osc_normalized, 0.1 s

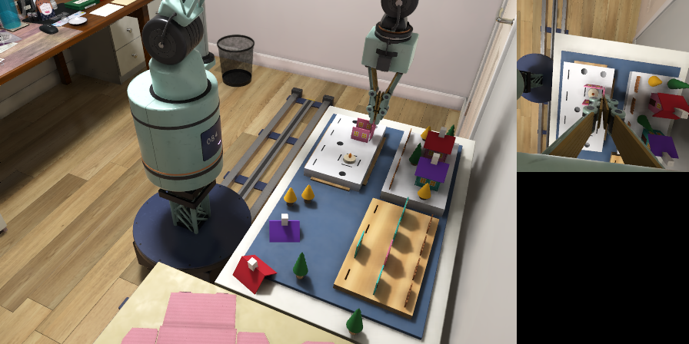R 640 88 920, 0 0 -100, 100 1 0, 1. Camera 808 -1013 1629, -33 68 -66, 90 44 0

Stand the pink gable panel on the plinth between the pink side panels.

[-0.004, 0.000, -0.006, 0.000, 0.000, 0.000, 1.00]
